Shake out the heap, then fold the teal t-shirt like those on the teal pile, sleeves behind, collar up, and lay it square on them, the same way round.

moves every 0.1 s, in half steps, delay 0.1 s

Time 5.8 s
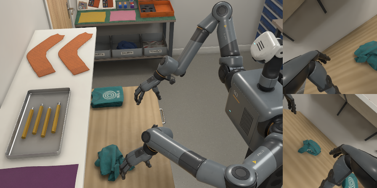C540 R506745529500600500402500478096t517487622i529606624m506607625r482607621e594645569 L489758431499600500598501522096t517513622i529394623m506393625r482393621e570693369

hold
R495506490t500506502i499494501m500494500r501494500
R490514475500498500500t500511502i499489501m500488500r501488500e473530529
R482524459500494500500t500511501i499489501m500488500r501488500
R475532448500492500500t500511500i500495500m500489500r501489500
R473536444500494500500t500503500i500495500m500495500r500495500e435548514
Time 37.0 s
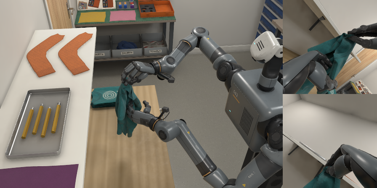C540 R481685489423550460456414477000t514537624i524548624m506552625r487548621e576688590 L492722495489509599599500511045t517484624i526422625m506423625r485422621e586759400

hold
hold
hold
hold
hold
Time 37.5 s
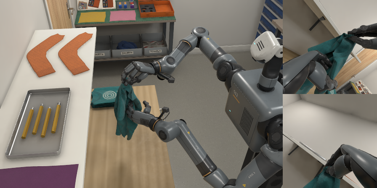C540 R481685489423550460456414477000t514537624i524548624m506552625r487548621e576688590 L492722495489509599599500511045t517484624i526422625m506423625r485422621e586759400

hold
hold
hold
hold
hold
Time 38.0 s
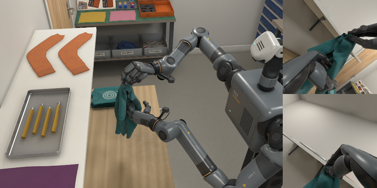C540 R481685489423550460456414477000t514537624i524548624m506552625r487548621e576688590 L492722495489509599599500511045t517484624i526422625m506423625r485422621e586759400

hold
hold
hold
hold
hold
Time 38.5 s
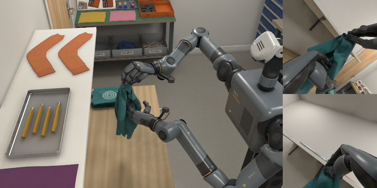C540 R481685489423550460456414477000t514537624i524548624m506552625r487548621e576688590 L492722495489509599599500511045t517484624i526422625m506423625r485422621e586759400

hold
hold
hold
hold
hold
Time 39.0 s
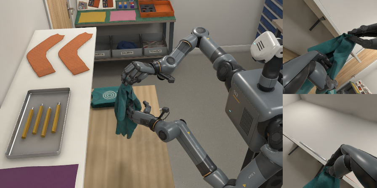C540 R481685489423550460456414477000t514537624i524548624m506552625r487548621e576688590 L492722495489509599599500511045t517484624i526422625m506423625r485422621e586759400

hold
hold
hold
hold
hold
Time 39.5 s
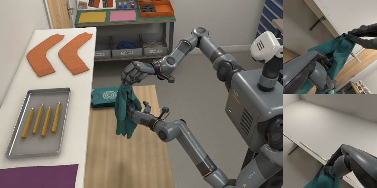C540 R481685489423550460456414477000t514537624i524548624m506552625r487548621e576688590 L492722495489509599599500511045t517484624i526422625m506423625r485422621e586759400

hold
hold
hold
hold
L500500504500498500500
L501500510500494500500e506508518
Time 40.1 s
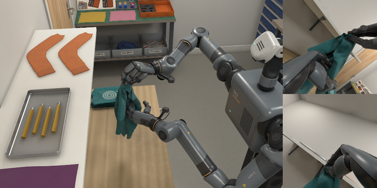C540 R481685489423550460456414477000t514537624i524548624m506552625r487548621e576688590 L492722495488509599599500512045t517484624i526422625m506423625r485422621e586759400

L501498516500488500500e509512529
L502496520500486500500e512516541
L502498522500486500500e514516547
L502498520500484500500e516514545
L503498516500488502500e511510533
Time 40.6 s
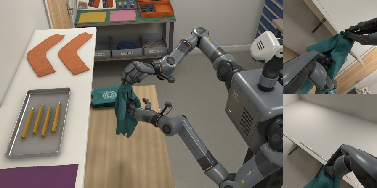C540 R481685489423550460456414477000t514537624i524548624m506552625r487548621e576688590 L492722499477509597597500523045t517484624i526422625m506423625r485422621e589762409

L503500510500492500500e506506520
L500498504502494500500e503502510
Le500500504
hold
hold
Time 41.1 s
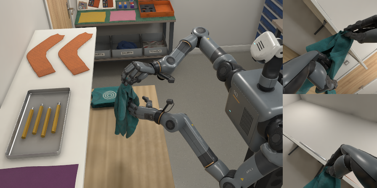C540 R481685489423550460456414477000t514537624i524548624m506552625r487548621e576688590 L492722501471509595596500529045t517484624i526422625m506423625r485422621e590763414

hold
hold
hold
hold
hold
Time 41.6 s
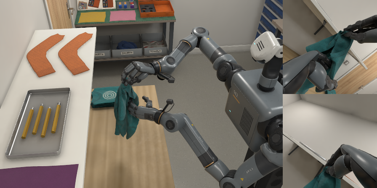C540 R481685489423550460456414477000t514537624i524548624m506552625r487548621e576688590 L492722501471508595596500529045t517484624i526422625m506423625r485422621e590763414

hold
hold
hold
R500498498 L502502500504502502500
R502496496 L502504500510502503500e510504497
R501492494 L502504498518502504500e514508499
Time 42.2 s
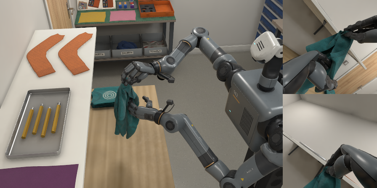C540 R481685489423550460456414477000t514537624i524548624m506552625r487548621e576688590 L492722501472506596596500528045t517484624i526422625m506423625r485422621e591763414

R501492494 L502504498523502506500
R503490492 L502506498525502508500
R503490494 L502506500525504508500e528512523
R504492496 L502504500521504506500
R502494496 L502504498514502503500e513506513
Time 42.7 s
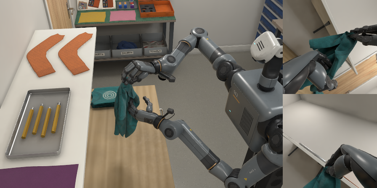C540 R482683487423550460456414476000t514537624i524548624m506552625r487548621e574688590 L493723501475484596597500525045t517484624i526422625m506423625r485422621e597767418

R500498496498500500500 L502502498508500501500
R500498498 L500500500
hold
hold
hold
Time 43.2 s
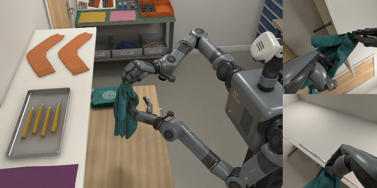C540 R482682487423550460456413477000t514537624i524548624m506552625r487548621e574689590 L493723501475479595597500525045t517484624i526422625m506423625r485422621e599767420

hold
hold
hold
hold
hold
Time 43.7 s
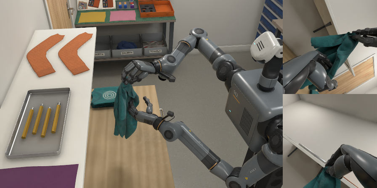C540 R482682487423550460456413477000t514537624i524548624m506552625r487548621e574689590 L493723501475479595597500525045t517484624i526422625m506423625r485422621e599767420

hold
hold
hold
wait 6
Le491496485
Le486494475
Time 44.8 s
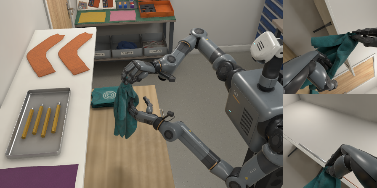C540 R482682487423550460456413477000t514537624i524548624m506552625r487548621e574689590 L493723501475479595597500525045t517484624i526422625m506423625r485422621e599767420

Le484492475
Le486492477
L502500502e486492479
Le486494479
R500500500500504500500 L500500500498498500500
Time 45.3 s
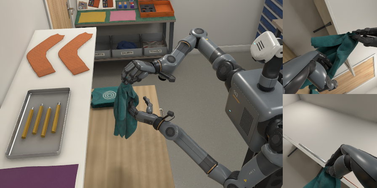C540 R482682487423550460456413477000t514538624i524548624m506552625r487548621e574689590 L493723501475479595597500525045t517484624i526422625m506423625r485422621e595765414

R498498498500506500500 L500498502496494498500
R496498496500510502500 L502496504496488498500
R493498495500514502500 L502494504494486497500
R493498495500516500500 L501494506492484497500
R493500495500514500500 L501494506492484497500
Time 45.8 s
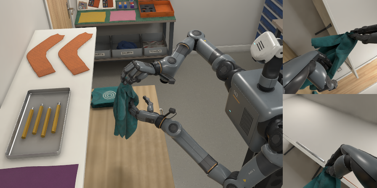C540 R481682486420549466454413481000t514538624i524548624m506552625r487548621e570692588 L493722502468483593594499533045t517484624i526422625m506423625r485422621e594765414

R493500495500514500500 L500494504494484497500e497498510
R496498496502516500500 L502494504494486499500
R498500496502512500500 L500494504494488499500
R498500496500508500500 L500496504496490498500e495496507
hold
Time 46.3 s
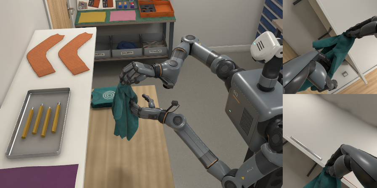C540 R479682486417550477452414486000t514538624i524548624m506552625r487548621e562696584 L492721503454490588589500546045t517484624i526422625m506423625r485422621e594765417

hold
hold
hold
hold
hold
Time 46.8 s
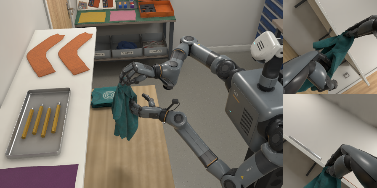C540 R479682485416550478451414487000t514538624i524548624m506552625r487548621e561697583 L492721503452491588588500548045t517484624i526422625m506423625r485422621e593764417

hold
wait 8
L500498500t500498500i500502500m500502500r500502500
L500496502t500495500i500505500m500505500r500505500
L500496504m500505500
L500496504t500496500i500505500m500505500r500505500
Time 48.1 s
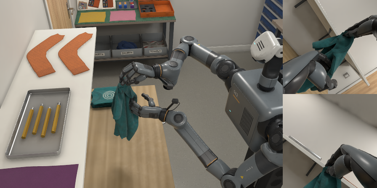C540 R479682485416550478451414487000t514538624i524548624m506552625r487548621e561697583 L492720503453491588588500548039t517481624i526425625m506426625r485425621e593764417

L498494504t500496500i500505500m500505500r500505500
L498494504i500505500m500505500r500505500
L500496504t500496500i499505500m500505500r500505500
L500496504t500496500i499505500m500505500r500505500
L500496504t500496500i499505500m500505500r500505500
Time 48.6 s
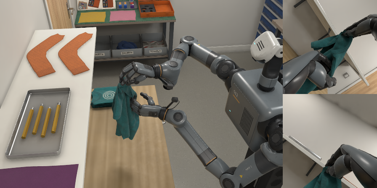C540 R479682485416550478451414487000t514538624i524548624m506552625r487548621e561697583 L492719504452491588588500548027t517476624i525432625m506433625r486432621e592764418

L500496502t500496500i499506500m500505500r500505500
L500496502t499496500i499506500m500505500r500505500
Lt499496500i499506500m500505500r500505500
L500500500t500495500i499506500m500505500r500505500
Lt500495500i499506500m500505500r500506500
